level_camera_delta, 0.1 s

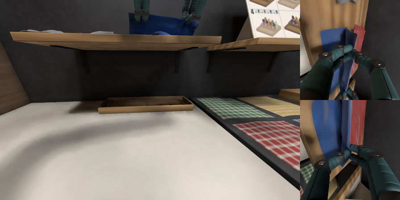R 129 -131 417, -9 55 83, -6 -83 55, 0, tips 0 -8 145, 12 6 147, -12 4 146. L -29 -132 402, -9 55 83, -6 -84 55, 0, tips 0 8 145, 12 -3 147, -12 -4 147. Base. Head -5 22. Camera 250, 0 38 93, 100 0 0

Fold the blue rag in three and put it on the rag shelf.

R502491508506500501501t500523486i500480489m500481490 L497491508506500501500t500476486i500521488m500520489 B500500500
